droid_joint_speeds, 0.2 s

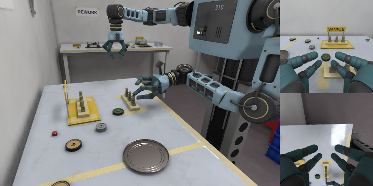R joints 69 79 -67 116 87 -93 -143, 412 -349 154, 0 0 -100, -100 3 0, 34, tips 19 -25 110, 19 25 110, -19 20 131, -19 -19 131. L joints 13 16 -76 113 -58 -82 168, 418 -12 84, 97 0 -24, 0 -100 -1, 34, tips 19 25 110, 19 -25 109, -19 -20 131, -19 20 131. Torso joints 687. Base. Camera 647 564 343, -36 -85 -40, -93 37 4

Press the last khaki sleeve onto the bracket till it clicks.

[0.00, -0.01, 0.00, -0.01, 0.00, 0.00, 0.00, 0.70, 0.000, 0.000, 0.000, 0.000, 0.000, 0.000, 0.000, 0.000, 0.000, 0.000, 0.000, 0.000, -0.02, 0.00, -0.01, -0.08, -0.03, 0.04, 0.07, 0.70, 0.000, 0.000, 0.000, 0.000, 0.000, 0.000, 0.000, 0.000, 0.000, 0.000, 0.000, 0.000, 0.000, 0.000, 0.000, 0.00]
